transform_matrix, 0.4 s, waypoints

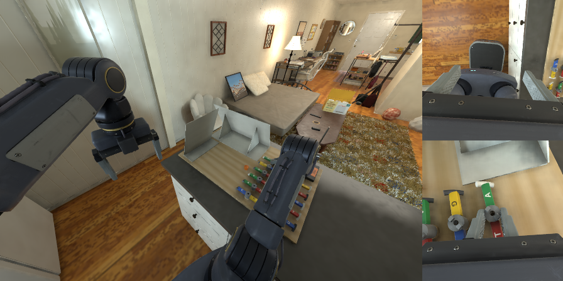R 291 -745 43, 64 1 -77, 1 -100 0, 26. L 374 -52 407, 0 0 -100, 0 -100 0, 110. Base. Camera 41 -55 700, 62 -47 -62, -60 -80 0
right matrix: 0.768 0.012 0.640 0.291 0.006 -1.000 0.011 -0.745 0.640 -0.004 -0.768 0.043; gripper: 0.026
left matrix: 1.000 0.000 -0.002 0.374 0.000 -1.000 0.002 -0.052 -0.002 -0.002 -1.000 0.407; gripper: 0.110
base: 0.000 0.000 0.000

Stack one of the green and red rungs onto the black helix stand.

right matrix: 0.770 0.016 0.638 0.290 0.011 -1.000 0.011 -0.745 0.638 -0.002 -0.770 0.088; gripper: 0.000
left matrix: 1.000 0.000 -0.001 0.374 0.000 -1.000 0.001 -0.053 -0.001 -0.001 -1.000 0.407
